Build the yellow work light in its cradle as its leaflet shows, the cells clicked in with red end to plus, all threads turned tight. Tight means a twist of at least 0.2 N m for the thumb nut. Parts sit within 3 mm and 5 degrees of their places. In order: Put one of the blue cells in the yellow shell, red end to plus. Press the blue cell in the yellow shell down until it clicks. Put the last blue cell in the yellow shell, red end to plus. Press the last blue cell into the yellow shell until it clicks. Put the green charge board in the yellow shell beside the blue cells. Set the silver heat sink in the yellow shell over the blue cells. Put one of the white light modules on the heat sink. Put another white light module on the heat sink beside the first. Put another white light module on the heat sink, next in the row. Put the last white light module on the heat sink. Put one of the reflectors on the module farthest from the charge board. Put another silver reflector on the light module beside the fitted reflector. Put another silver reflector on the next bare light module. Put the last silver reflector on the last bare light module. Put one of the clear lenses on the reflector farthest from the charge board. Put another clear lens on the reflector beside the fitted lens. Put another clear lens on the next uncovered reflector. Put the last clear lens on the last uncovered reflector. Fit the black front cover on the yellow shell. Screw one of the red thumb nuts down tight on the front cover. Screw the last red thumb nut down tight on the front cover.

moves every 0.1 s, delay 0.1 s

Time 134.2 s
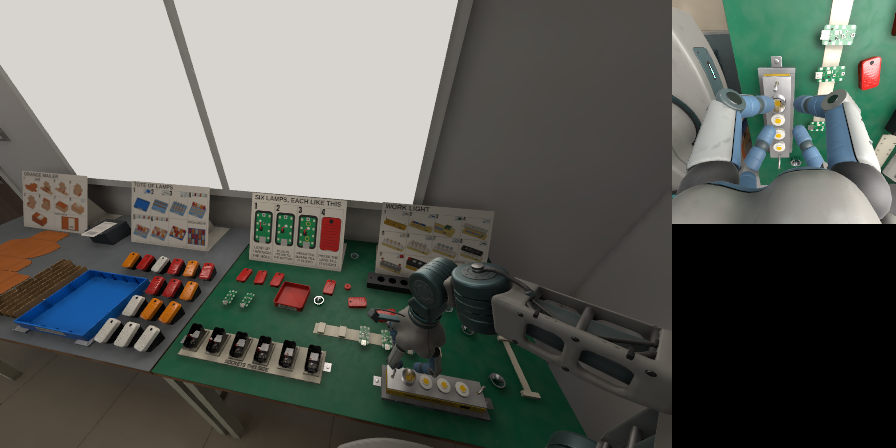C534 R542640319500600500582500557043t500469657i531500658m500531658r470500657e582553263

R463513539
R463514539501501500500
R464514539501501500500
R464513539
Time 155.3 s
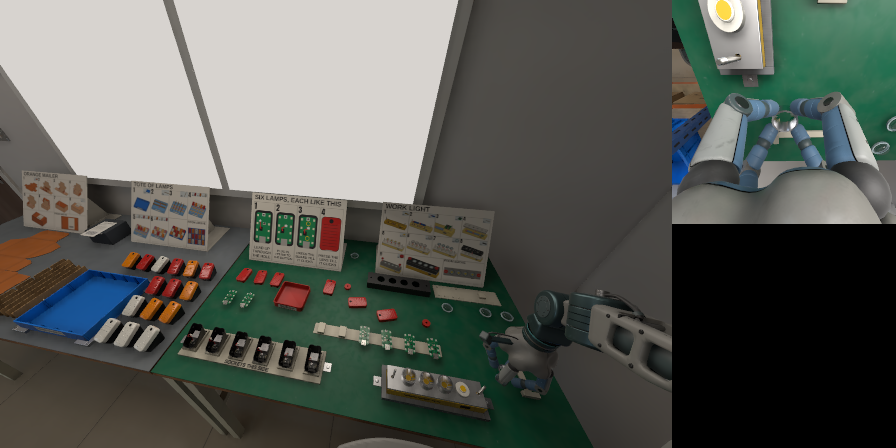C534 R609658315500600500582500557031t500477657i525500657m500527657r475500657e590554259

R468468492
R455483488
R448493486
R448500486
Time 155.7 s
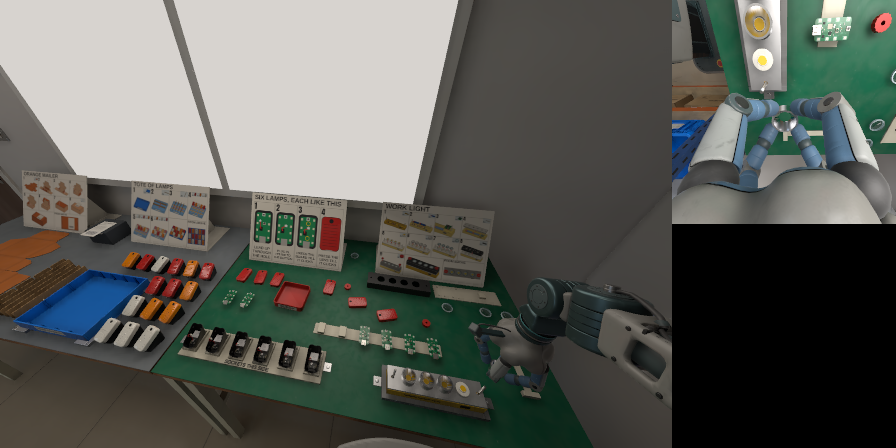C534 R594646312500600501582499557031t500477657i525500657m500527657r475500657e586552247

R459514489e501499497
R473527493
R486527496
R495520500
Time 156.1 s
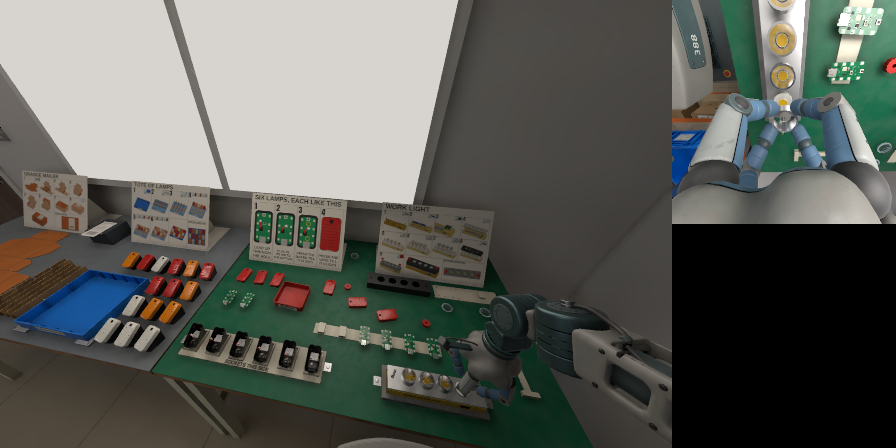C534 R579653308501600500582500557031t500477657i525500657m500527657r475500657e586553245

R500510500
hold
hold
hold
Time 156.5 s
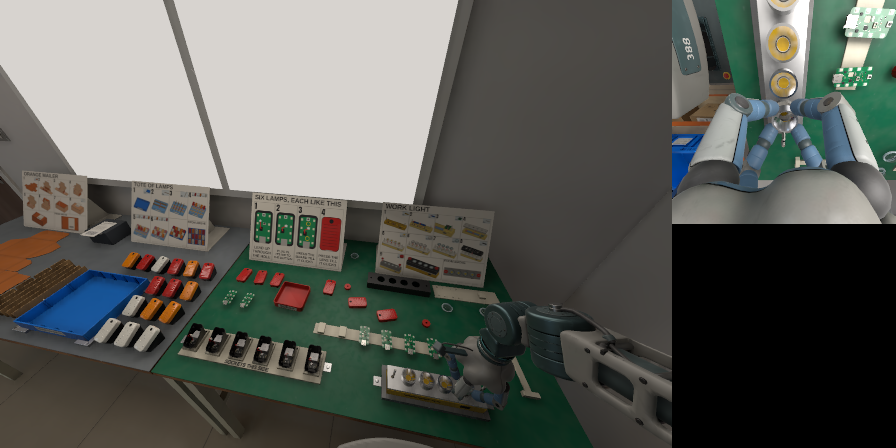C534 R579657307500600500582500557031t500477657i525500657m500527657r475500657e586553247

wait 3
R499503499
R498506499
R498507499
R499507500
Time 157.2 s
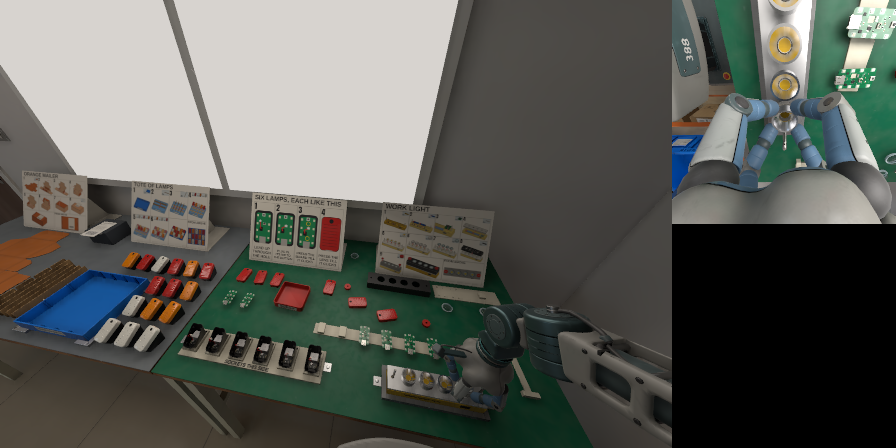C534 R578658307500600500582500557031t500477657i525500657m500527657r475500657e586552248

R500505500
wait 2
Rt500503499i495501499m500494498r504501499
R500500500t500501500i498500500m500498500r501500500
Rt500499500i501500500m500501500r499500500
R500500500t500498500i502500500m500502500r498500500
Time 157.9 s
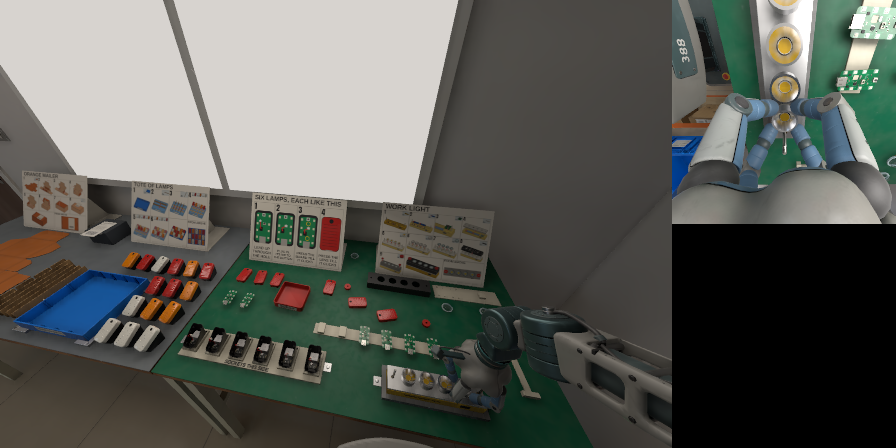C534 R578660307500600500582500557034t500476658i526500658m500528658r473500657e585553249

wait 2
R500499500r501500500
R500493500t500498500m500498500
R499486502500499499500r501500500
R494480512500494498500
R488478525501488498500
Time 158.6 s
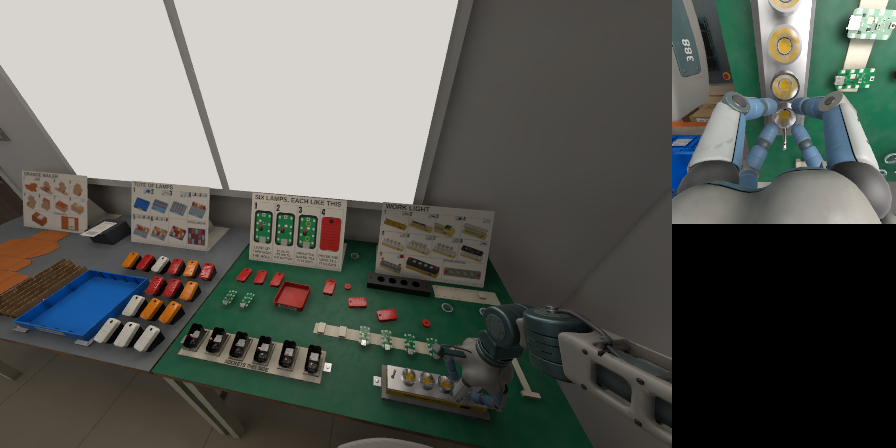C534 R578657307500600500582500557035t500474658i527500658m500528658r473500657e586553247

R482487538501482496500
R478497547501479495500e490503545
R475502552502478495500
R475503551503477495500
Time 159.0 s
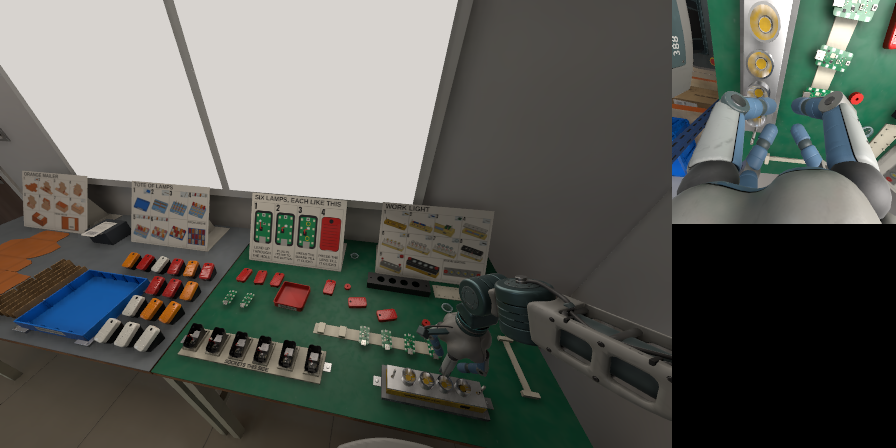C534 R571651322505600502566495575035t500473658i527500658m500527658r474500657e584553259

R475503551503477495500
R475503552504477495500
R475503552505477496500
R476503551505477496500
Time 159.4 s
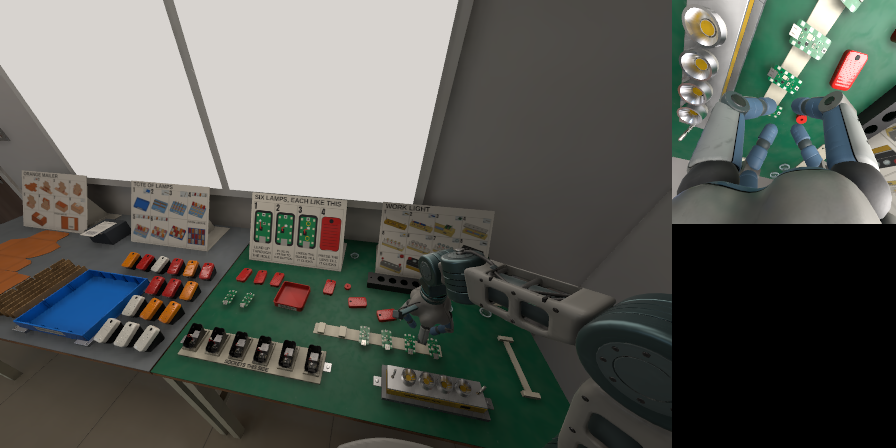C534 R561652344510599508537489592035t500473658i527500658m500527658r474500657e577555279

R476503551505477496500
R476503552506477497500
R476502552506477498500
R477502551506477498500
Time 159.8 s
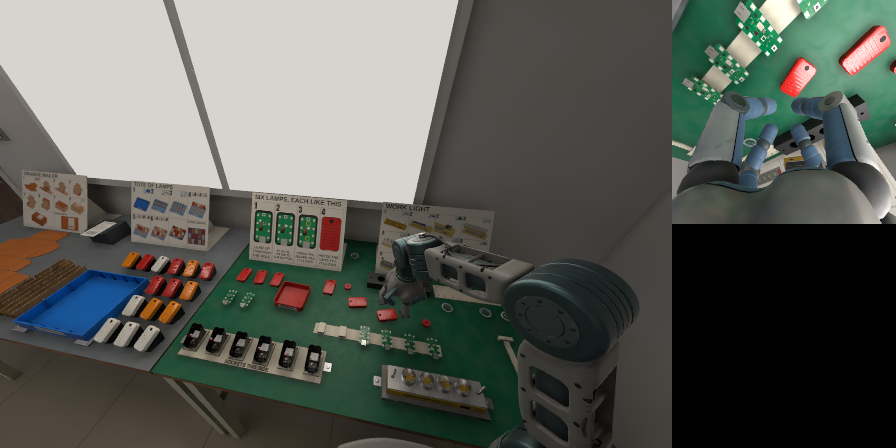C534 R550653366511598518503482598035t500473658i527500658m500527658r474500657e569559295

R476503551506477498500e485516531
R477503552507477499500e487518531
R478503552507477499500
R477502552507477500500
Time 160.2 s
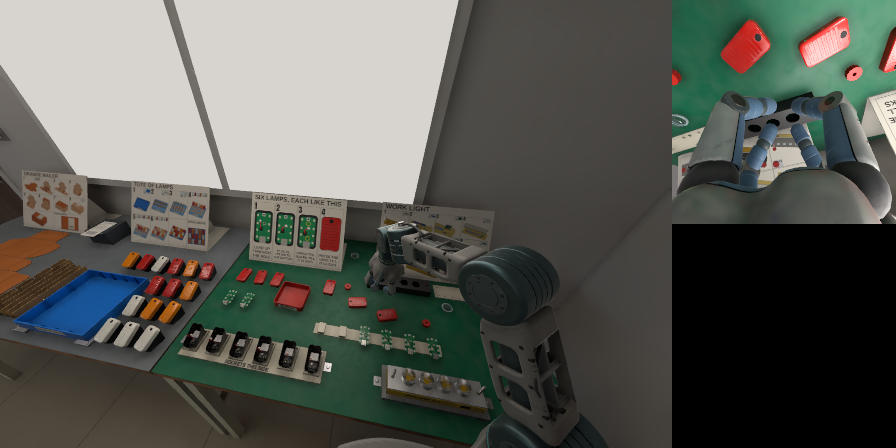C534 R540655388506596527470475592035t500473658i527500658m500527658r474500657e562566309

R476502552507477501500
R478503551507477501500
R480504548506478501500
R482506542505481502500
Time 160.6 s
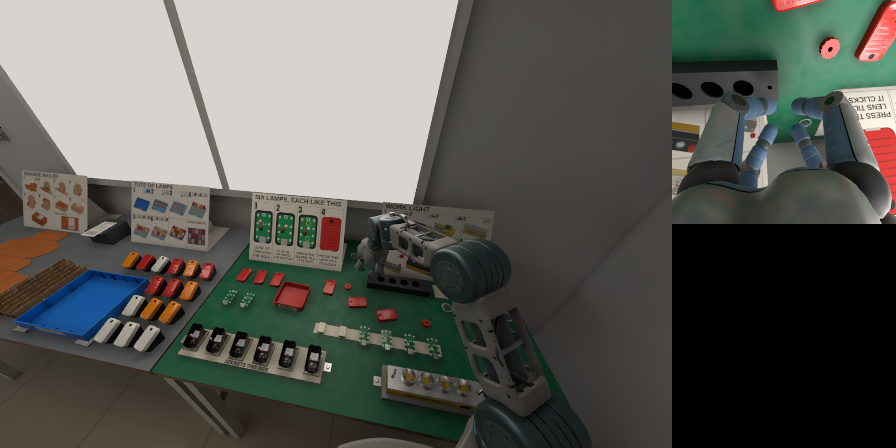C534 R529656410495593536441468574035t500473658i527500658m500527658r474500657e557573323

R489510527504486502500
R496512513503491501500
R500507504
R500502501
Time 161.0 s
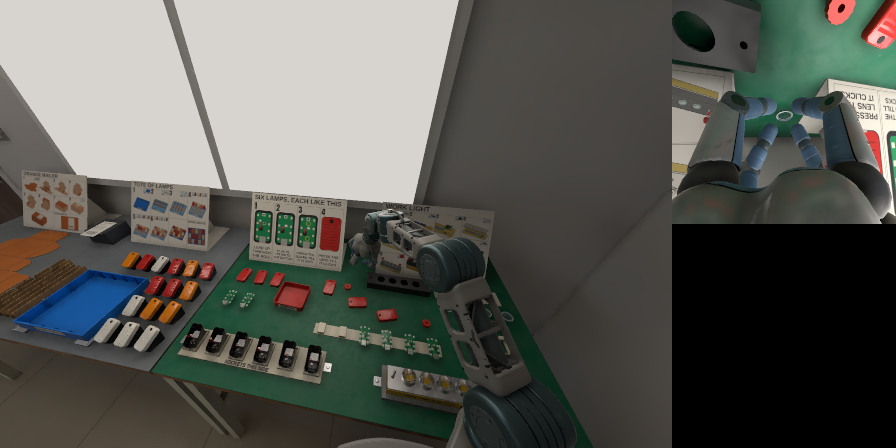C534 R524660422486592538427465559035t500473658i527500658m500527658r474500657e556580332

hold
hold
hold
R501500500500499500500
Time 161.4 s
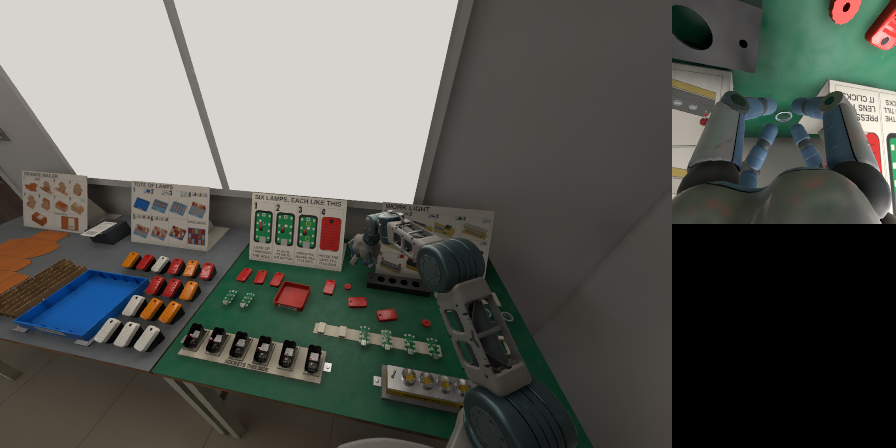C534 R524660423485591538427464558035t500473658i527500658m500527658r474500657e556580332

hold
hold
R500500500
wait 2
R499501504t500511500i489500500m500488500r511500500
R498502509t500504498i495500498m500496498r504500498
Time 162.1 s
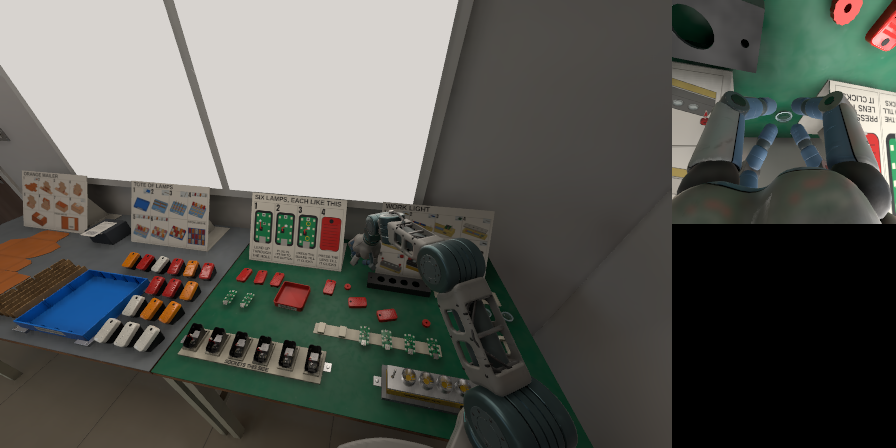C534 R524660423485591538426464557035t500473658i527500658m500527658r474500657e557580332

R497505518t500504500i495500500m500496500r503500500
R497506525t500505500i494500500m500495500r504500500
R496507530t500503501i496500501m500497501r503500501e491525525
R495508533t500505500i495500500m500496500r504500500e489528527
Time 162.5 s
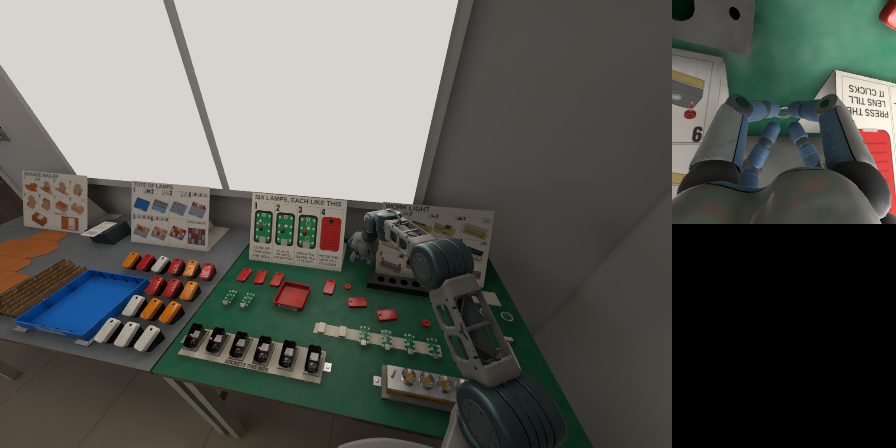C534 R523662430485591538426464557022t500480658i520500658m500521657r479500657e554585338

R495507534t500502499i497500499m500498499r501500499
R494505534t500505498i493500497m500493497r506500497
R495504529t500502499i497500499m500498499r502500499
R497504522t500503499i495500498m500495498r505500499
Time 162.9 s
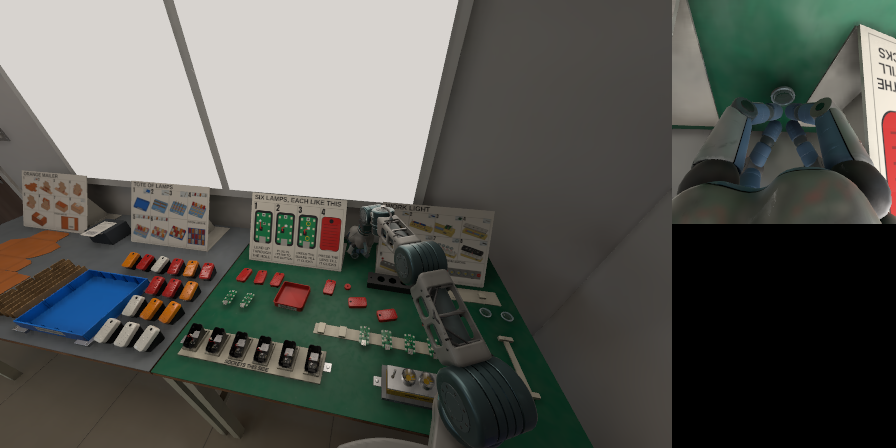C534 R520665444485591537426464557013t500485657i515500657m500516657r483500656e549597350

R499509512t500502499r503500499
R500513505
R501512501t500498501i504500501m500502502r498500502
R500508498500500500500
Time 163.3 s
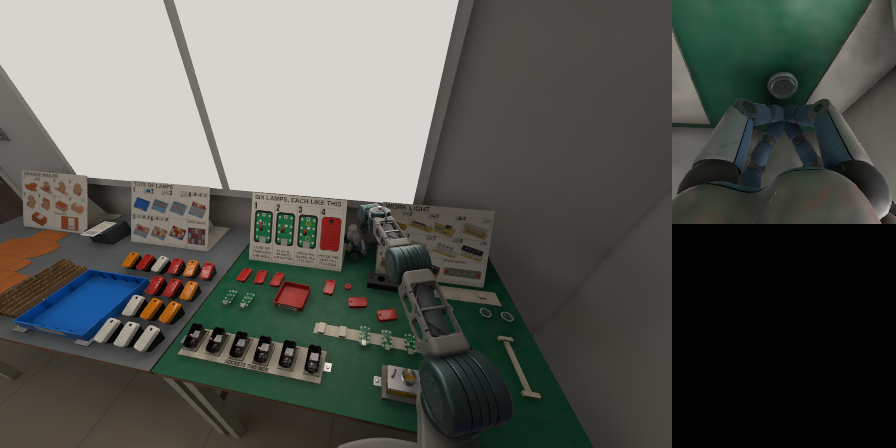C534 R520669450485591538426464557007t500487656i511500656m500513655r487500655e545604355

R500504492498499499500
R501501487497497498500t500499501i502500501
R501500485496495498500
R501499485495495497500
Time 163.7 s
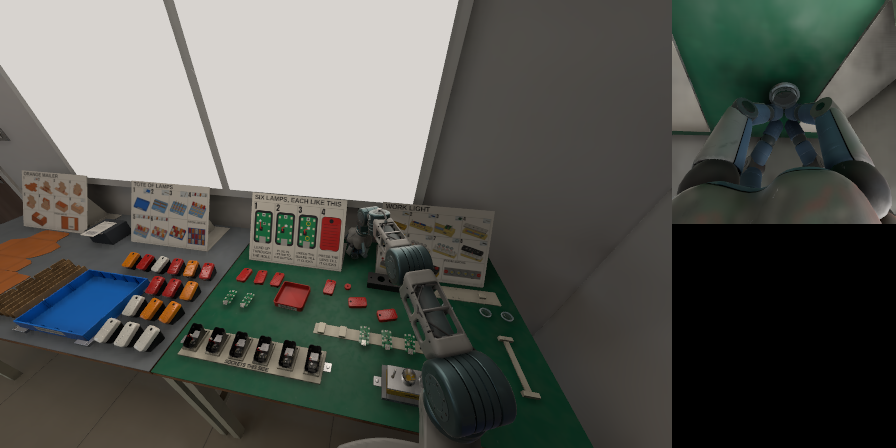C534 R520671447485592535425466556011t500485657i515500657m500515657r485500657e546602354

R501500485493494496500
R501500484493493496500
R502500484493492496500
R503500483493493496500
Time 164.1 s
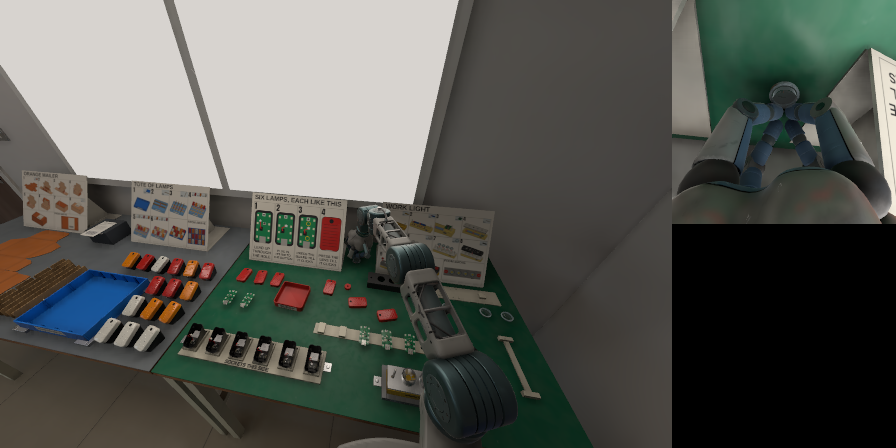C534 R520671440487596526418475552012t500485658i516500657m500515657r485500657e546600353

R503501484494493495500
R503501486495494495500
R503500488495495496500
R502500490496495497500
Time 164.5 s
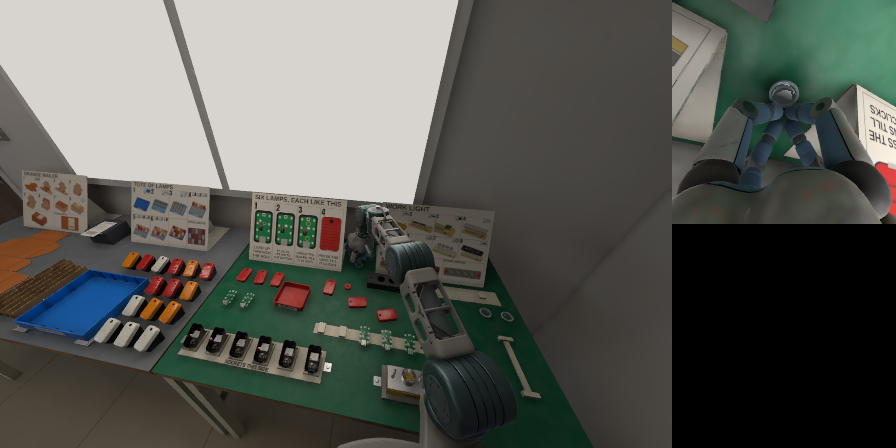C534 R522671433491598517412485545012t500485658i516500657m500515657r485500657e545599353

R502500494
R501500498
hold
hold
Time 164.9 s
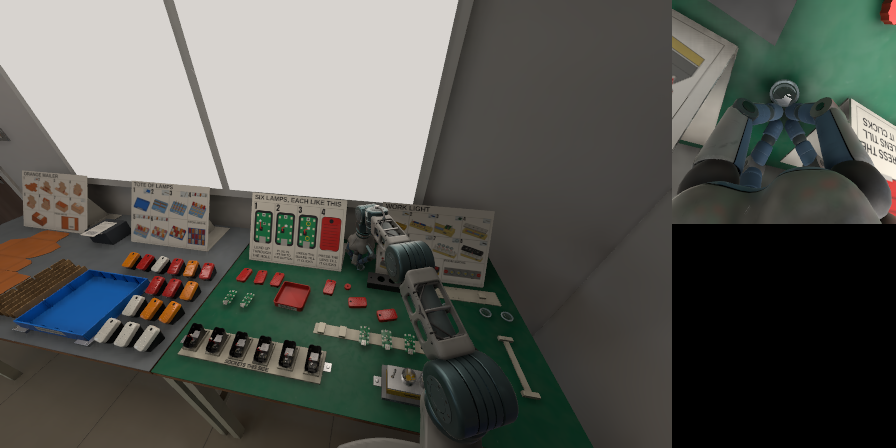C534 R523671431493599513410488541012t500485658i516500657m500515657r485500657e544598352

hold
R500495501t500494500i505500500m500506500r494500500
R499491501t500484500i516500500m500516500r484500500
R500488498498502499500e498501500
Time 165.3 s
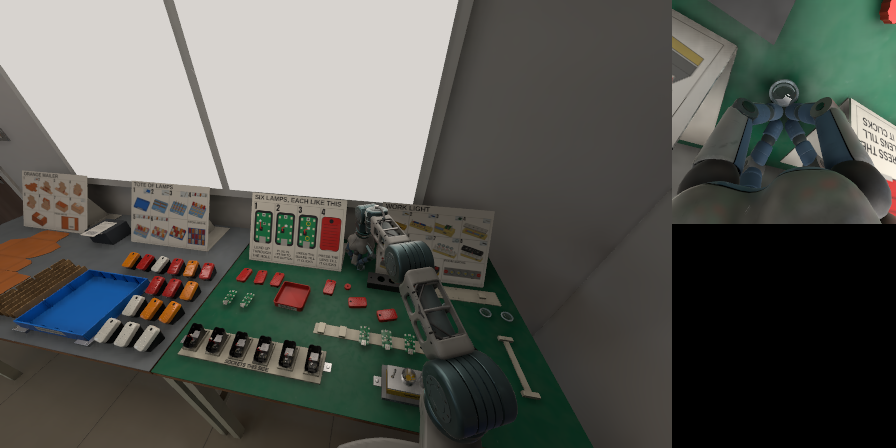C534 R522671431493599513410488541013t500484658i516500657m500516657r484500657e544598353

R501488494496504498500
R502491491495506498500
R503493489494507498500
R505496487494508498500
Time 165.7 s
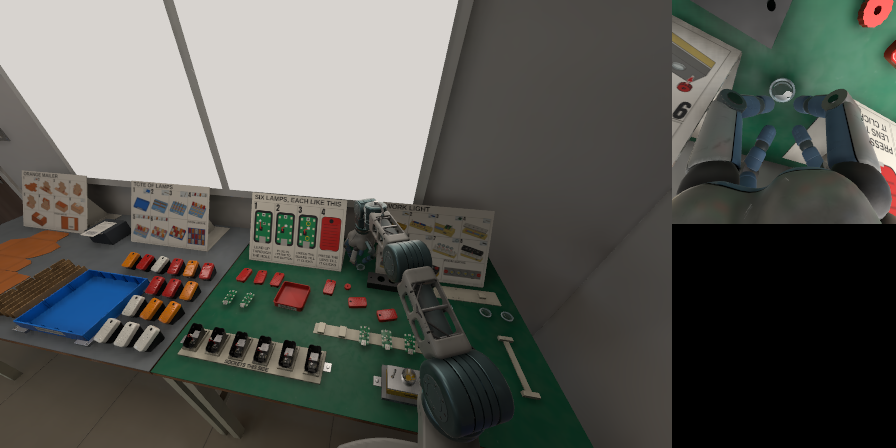C534 R523666429496599509412492546043t500469658i531500657m500531658r469500657e543597353

R505499487494507498500
R503500489495505498500
R502500494497504498500
R501501497
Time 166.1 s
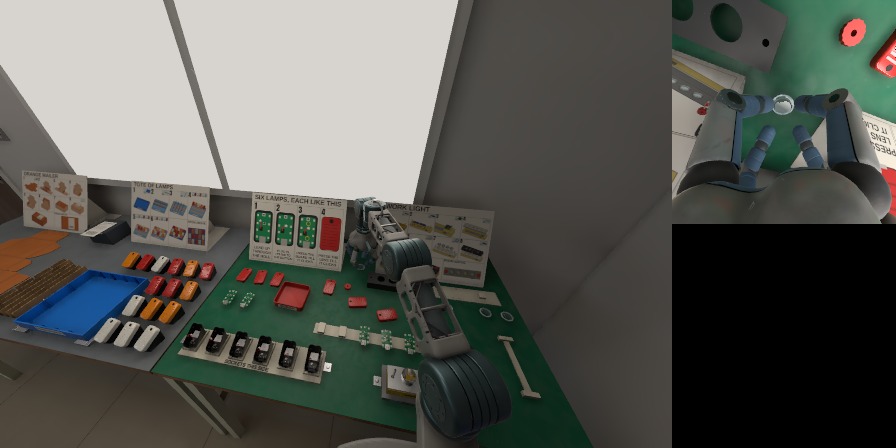C534 R525665423499600501417498555043t500469658i532500657m500531658r469500657e542596352

hold
hold
hold
hold
hold
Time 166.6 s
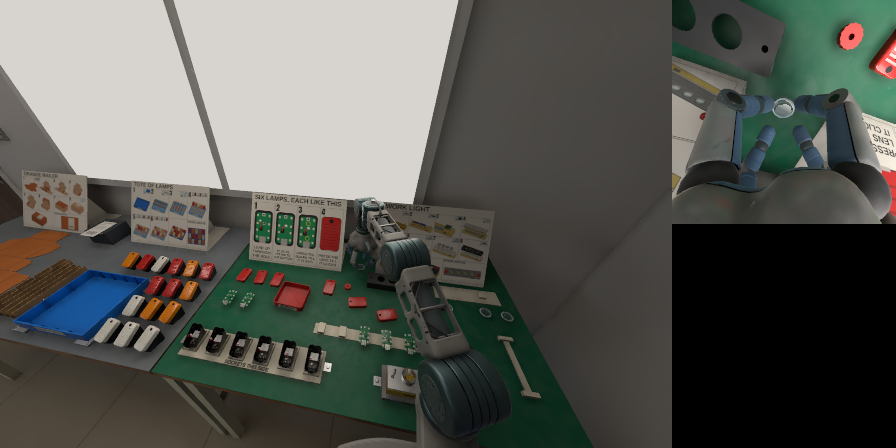C534 R525665423500600500418500557043t500469658i532500657m500531658r469500657e541596352

hold
R500502500
R501505500
R501510500
R501513500
R500511500
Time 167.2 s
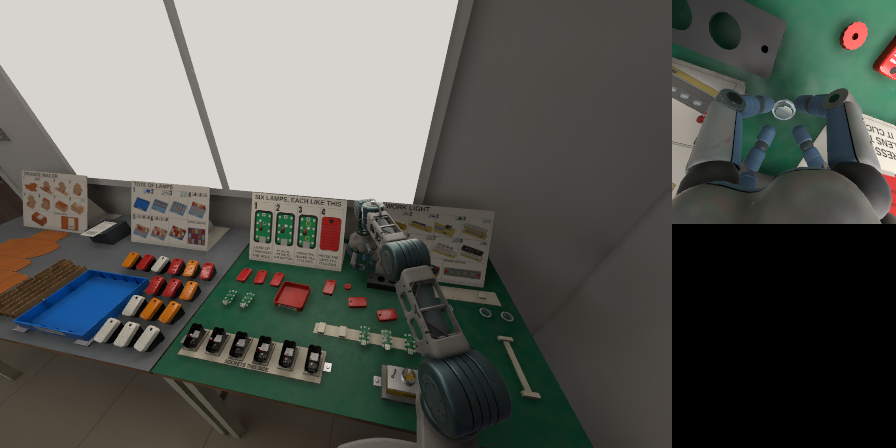C534 R525668423500600500418500557043t500469658i532500657m500531658r469500657e542597352

R500508500
hold
hold
hold
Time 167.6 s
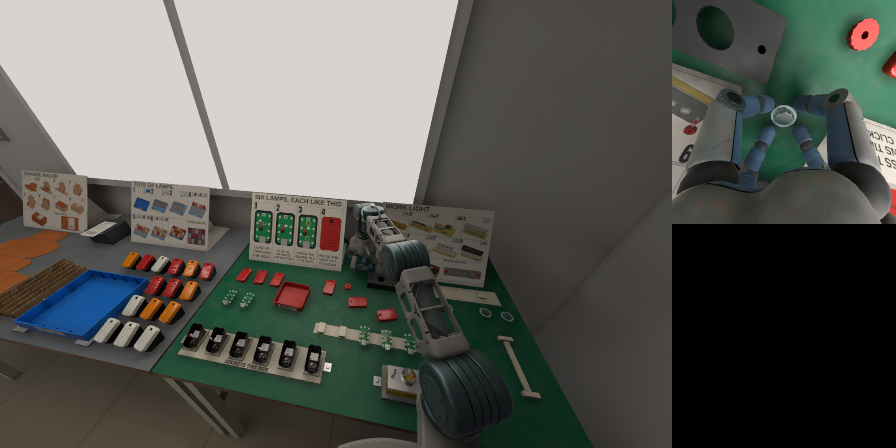C534 R525671423500600500418500557043t500469658i532500657m500531658r469500657e542598353

Rt500506500i495500500m500495500r505500500
hold
Ri495500500m500495500r505500500
Rt500506500i495500500m500495500r505500500
Rt500506500i495500500m500495500r505500500
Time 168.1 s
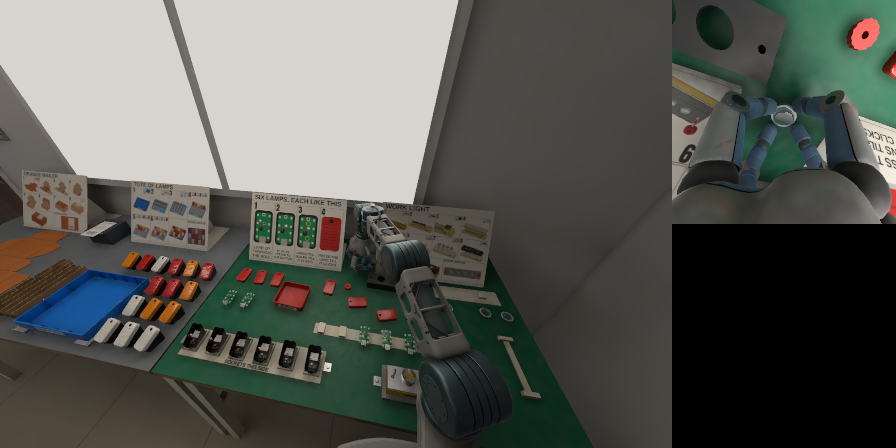C534 R525671423500600500418500557034t500474658i527500657m500527658r473500657e542598353

Rt500506500i495500500m500495500r505500500
Rt500500499i495500500m500500499r505500500
Rt500502499i499500500m500498499r501500500
Rt500506497i494500497m500492497r506500497
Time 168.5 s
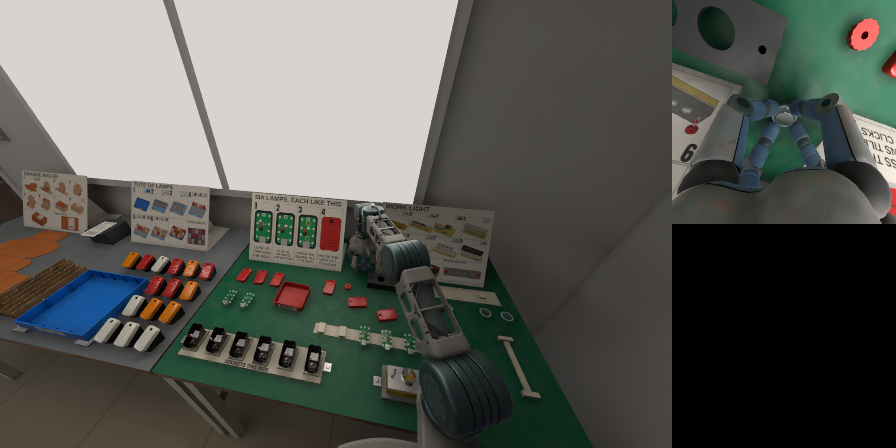C534 R525671423500600500418500557028t500478658i523500658m500525658r477500658e542598353

Rt500508497i492500496m500490496r508500496
Rm500491497
Ri492500497
Rt500507497i491500496m500490496r509500496
Ri490500495m500489495r510500495
Rt500508497i489500495m500488495r511500495
Rt500509496i488500494m500486494r512500494
Rt500510496i487500494r513500494
Ri486500493m500485493r514500493
R500500500
R500498500
R500494500
R500489500
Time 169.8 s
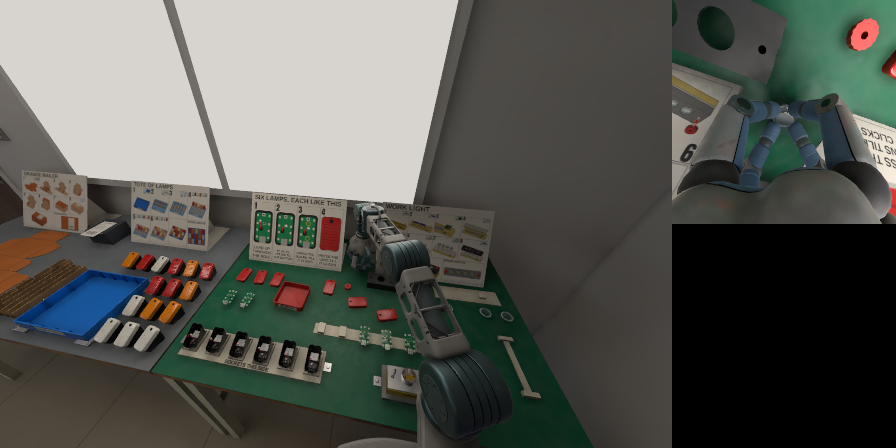C534 R525671423500600500418500557023t500480657i521500657m500522657r479500657e542598353

R501481496500503500500
R502471490500509500500
R505469478500515500500
R507478463500521500500
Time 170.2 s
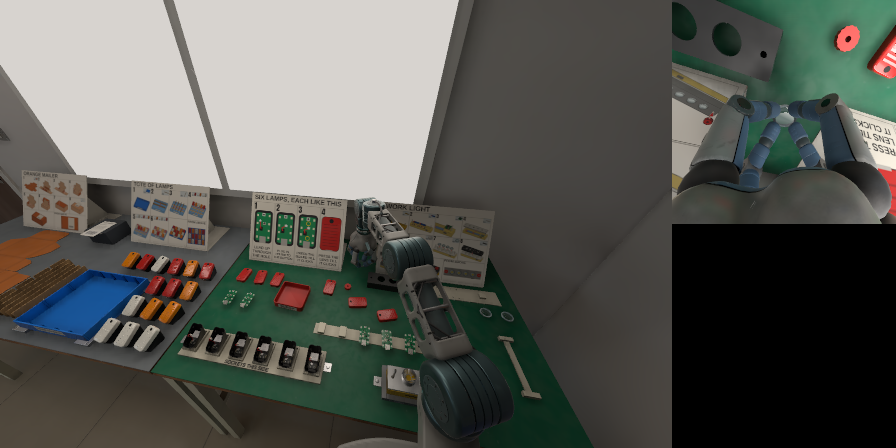C534 R526663421500600501421500562023t500480657i521500657m500522657r479500657e543593350

R509487452499524500500e523462460
R510491447499525501500e524465459
R510492447499525501500e523468457
R510493447499525501500
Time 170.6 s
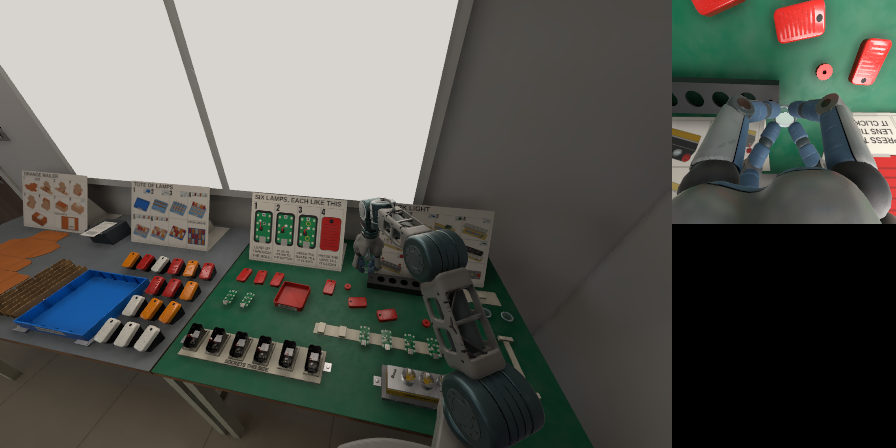C534 R529656403500600501446499584023t500480657i521500657m500522657r479500657e551576335

R510493448499525500500
R510494448499525500500
R509494447499525501500
R510493447499525501500
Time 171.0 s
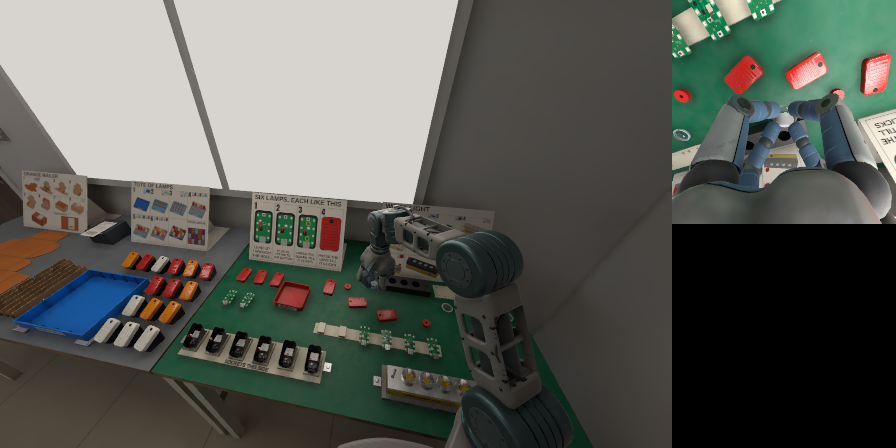C534 R533653380501600501480499598023t500480657i521500657m500522657r479500657e559564316

R510493448498525500500
R509494448498525500500
R509494448499525500500
R510493447499525501500
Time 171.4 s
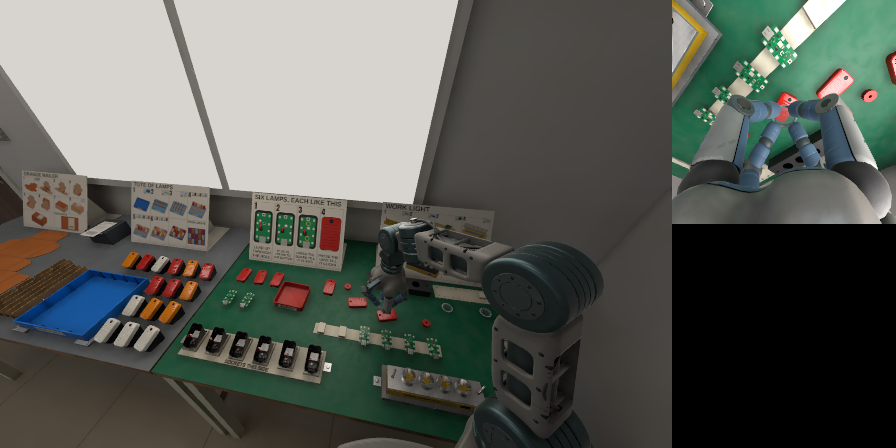C534 R538651358500600501517499599023t500480657i521500657m500522657r479500657e567557298

R510493448499525501500
R510493448499525500500
R509493448498525500500
R509494448498525500500
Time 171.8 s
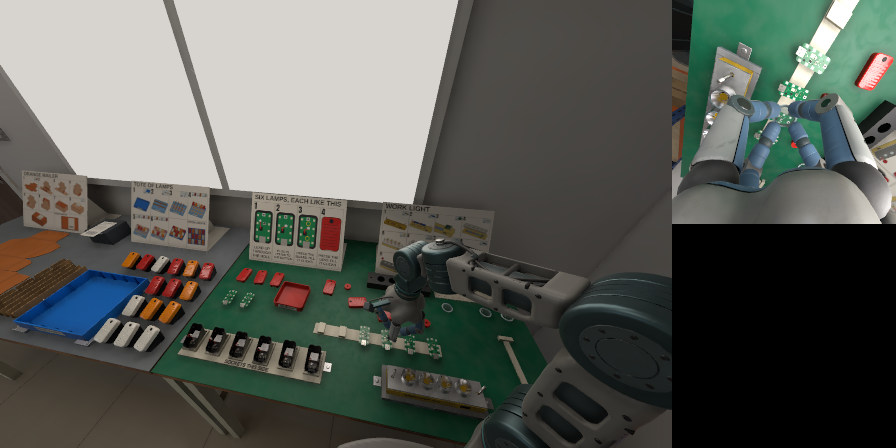C534 R542648336500600502551499586023t500480657i521500657m500522657r479500657e577553279

R509500453499524500500
R507510461499522500500e516501474
R504516474499516501500e505499487
R502516488499508501500e498499498
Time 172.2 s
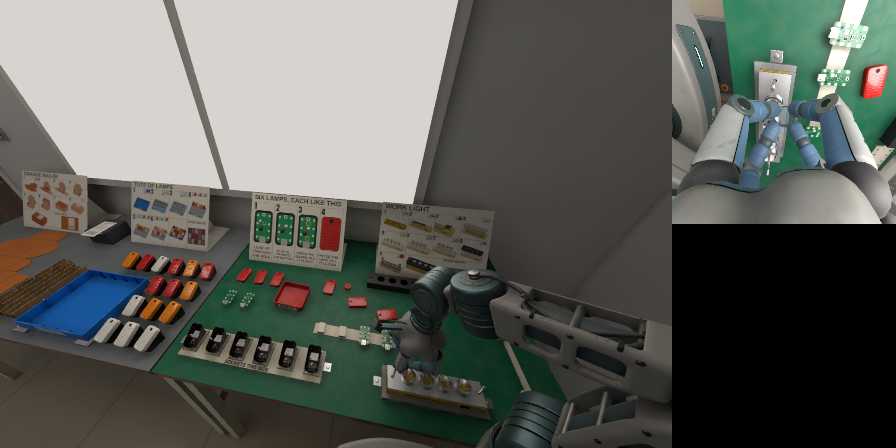C534 R546648316501600501578499563023t500480657i521500657m500522657r479500657e587553264

R500512498e496499503
hold
hold
hold
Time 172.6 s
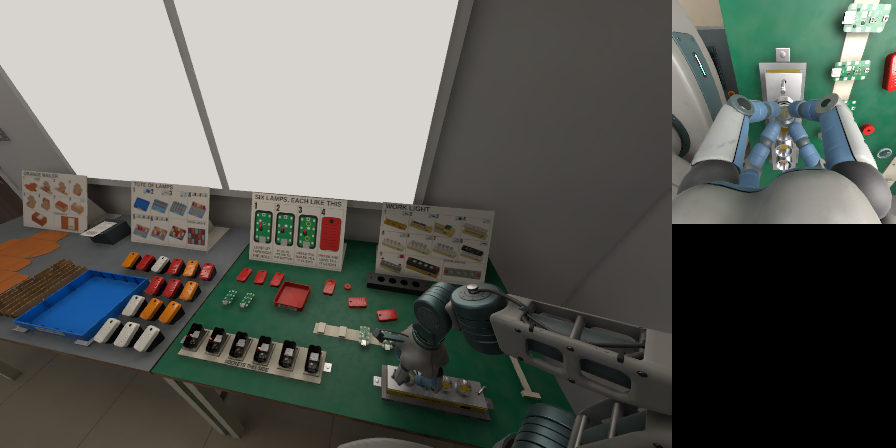C534 R546653313500600500582500557023t500480657i521500657m500522657r479500657e586553264

hold
hold
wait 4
R500503500
R500506500
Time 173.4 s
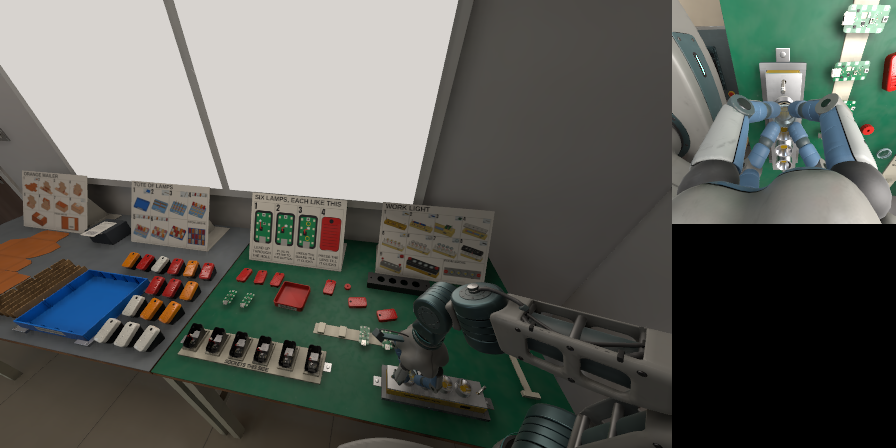C534 R546653313500600500582500557023t500480657i521500657m500522657r479500657e586553264

R500507500
R500507500e494500501
hold
hold
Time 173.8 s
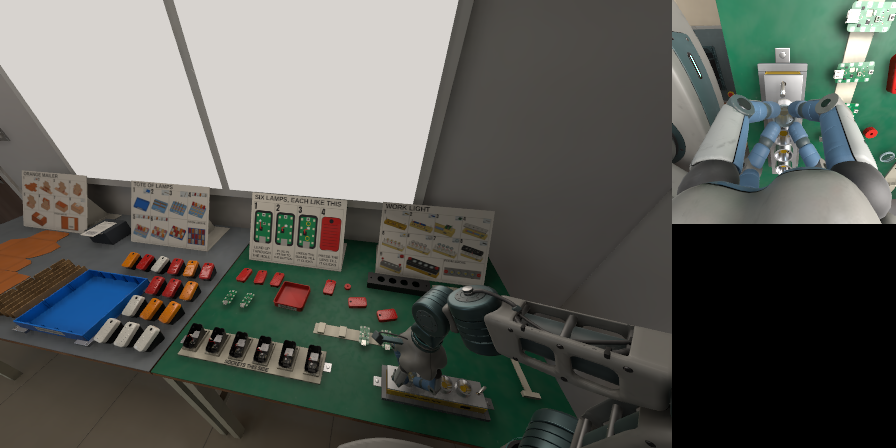C534 R546656313500600500582500557023t500480657i521500657m500522657r479500657e584552265

hold
R500500500t500507497i490501495m500488495r510501495
Rt500502499i496500498m500496498r504500498
R500499500t500499500i501500500m500501500r499500500
R500498500t500497500i503500500m500503500r497500500
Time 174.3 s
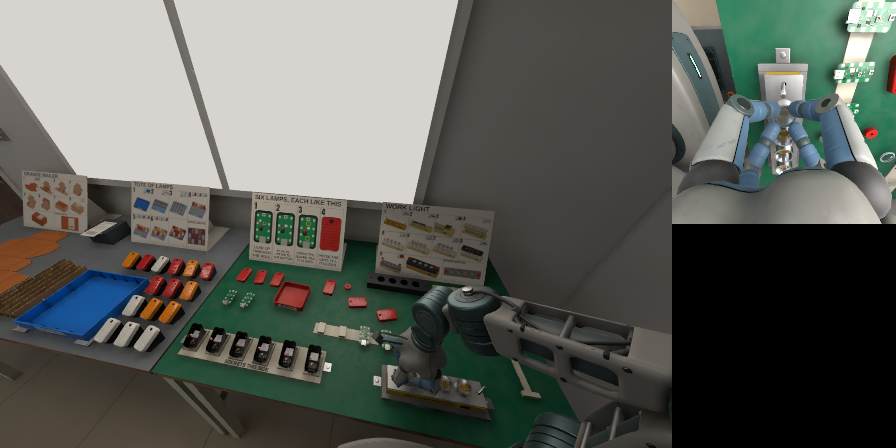C534 R546656313500600500582500557024t500480657i522500657m500523657r479500657e584552265

R500493500t500495500i505500500m500505500r495500500
R501487501t500488500i510500500m500510500r489500500
R507481507t500491500i507500500m500507500r492500500
R514480516m500504500
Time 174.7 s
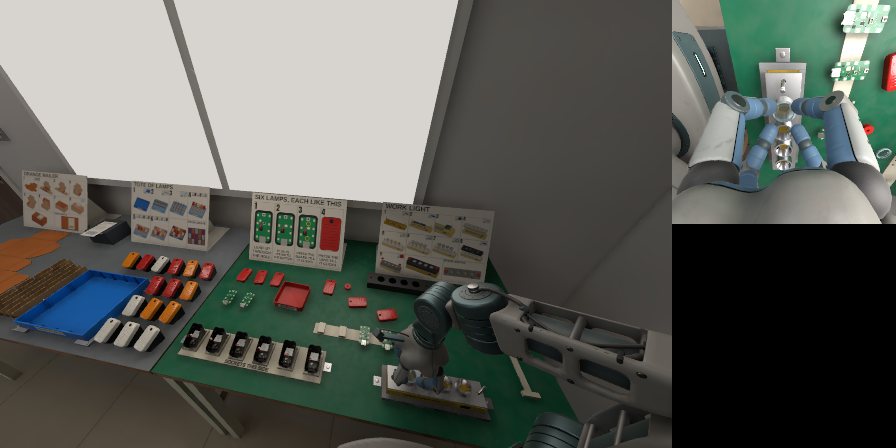C534 R547652314500600500582500558039t500471657i529500657m500530657r472500657e585553263

R523490527
R530502535
R534508539i501500501r500500501
R535509539
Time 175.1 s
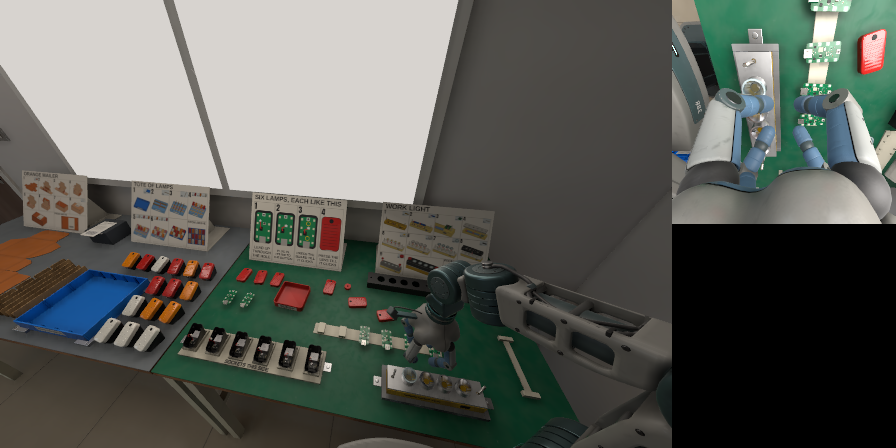C534 R557649326499600500582501557044t500468657i531500657m500532657r469500657e584552265

R534509539
R534509540
R534510540
R534510540
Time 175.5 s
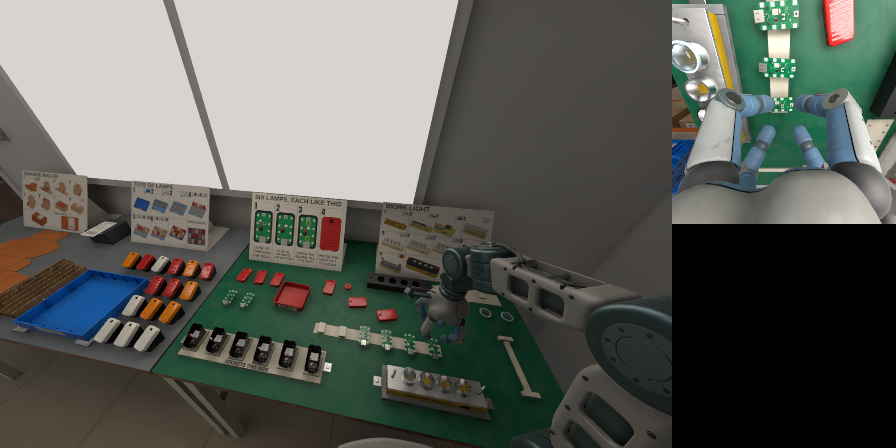C534 R572653342499600499582501557044t500468657i532500658m500532657r469500658e582554278

R534509540
R534509539
R534509539501500499500
R533510539e511519534
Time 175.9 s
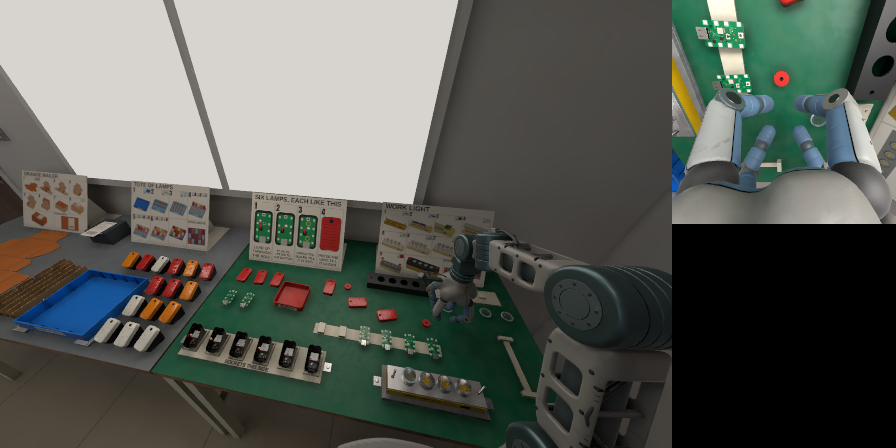C534 R587657359499600499582501557044t500468657i532500658m500532657r469500658e584558293

R529513535
R524516528
R513516517
R504514507
